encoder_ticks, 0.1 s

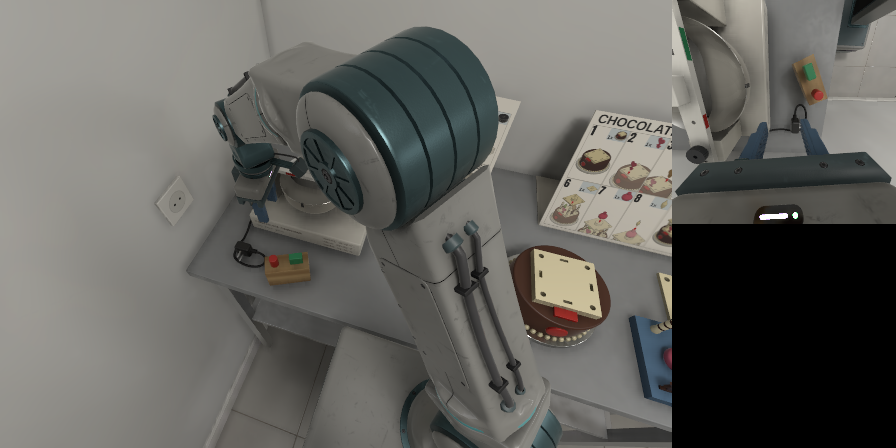R joints -66 28 -10 99 6 53 136, 330 443 187, 1 1 -100, -99 -13 -1, 46. Torso joints 580. Base. Camera -9 173 720, 53 18 -83, 33 -95 0
1296,2371,1935,3169,2118,2649,3600,46,580,0,0,2048

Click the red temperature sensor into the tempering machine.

1284,2345,1962,3249,2099,2598,3533,46,580,0,0,2048
